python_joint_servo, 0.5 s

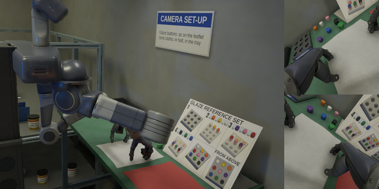R joints 41 76 -113 111 37 -66 88, 427 -99 21, -13 7 -99, 99 1 -13, 59, tips 15 10 125, 24 84 126, 6 84 125, -10 40 66, -21 39 59. L joints -16 7 0 112 -4 -89 16, 425 104 21, -13 -8 -99, -99 1 13, 60, tips 15 -9 125, 24 -84 125, 6 -84 125, -10 -40 66, -22 -40 59. Torso joints 608. Base. Camera -177 -1061 627, 51 82 -26, 85 -52 6
right.servo_j([0.724, 1.323, -1.978, 1.946, 0.645, -1.150, 1.530])
right.gripper.move(0.059)
right.move_thumb(0.015, 0.010, 0.125)
right.move_index(0.024, 0.084, 0.126)
right.move_middle(0.006, 0.084, 0.125)
right.move_ring(-0.010, 0.040, 0.066)
right.move_little(-0.021, 0.039, 0.059)
left.servo_j([-0.275, 0.119, -0.001, 1.954, -0.067, -1.558, 0.281])
left.gripper.move(0.060)
left.move_thumb(0.015, -0.009, 0.125)
left.move_index(0.024, -0.084, 0.125)
left.move_middle(0.006, -0.084, 0.125)
left.move_ring(-0.010, -0.040, 0.066)
left.move_little(-0.022, -0.040, 0.059)
torso.move(0.608)
base.move(0.000, 0.000, 0.000)

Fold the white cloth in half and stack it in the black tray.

right.servo_j([0.735, 1.315, -1.990, 1.972, 0.629, -1.164, 1.545])
right.gripper.move(0.061)
right.move_thumb(0.015, 0.009, 0.124)
right.move_index(0.023, 0.084, 0.126)
right.move_middle(0.007, 0.085, 0.125)
left.servo_j([-0.280, 0.094, -0.005, 1.978, -0.070, -1.562, 0.289])
left.move_thumb(0.015, -0.010, 0.125)
left.move_middle(0.006, -0.084, 0.126)
left.move_ring(-0.010, -0.041, 0.065)
left.move_little(-0.021, -0.040, 0.058)
